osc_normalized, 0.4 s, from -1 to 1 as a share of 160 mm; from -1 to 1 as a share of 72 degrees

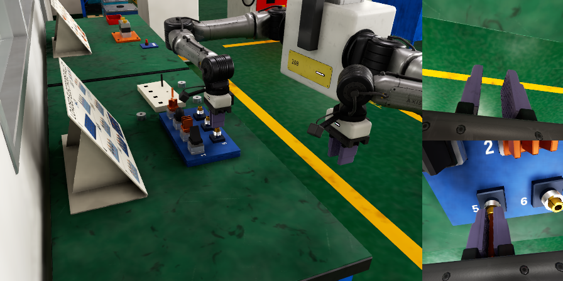R 434 1 85, 0 0 -100, -14 -99 0, 7. L 322 390 150, 0 0 -100, -14 -99 0, 27. Base. Camera 951 906 630, -42 -76 -51, -88 48 0

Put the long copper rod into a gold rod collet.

[0.000, 0.000, -0.012, 0.000, 0.000, 0.000, 0.57, 0.000, 0.000, 0.000, 0.000, 0.000, 0.000, 0.44, 0.000, 0.000, 0.000]
